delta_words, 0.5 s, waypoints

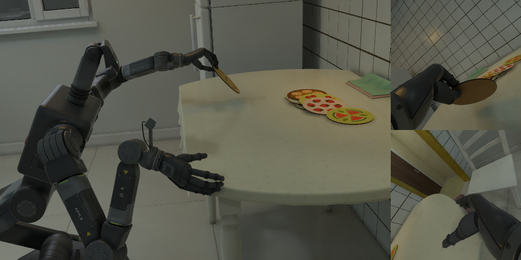R 3 532 1118, 89 24 38, 33 23 -92, 96, tips 15 -12 123, 21 106 124, 4 106 125, -13 107 122, -28 104 102. L 50 418 1851, 77 63 6, -63 78 -5, 0, tips 15 -37 124, 21 -50 125, 5 -52 124, -12 -54 121, -27 -49 109. Camera 1333, -3 35 94, 100 8 0

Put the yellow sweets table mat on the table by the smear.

R right 0 tipaway 0 L left 80 down 51 away 48 tipleft 3t501488496i499510496m500504498r500501499l500500500
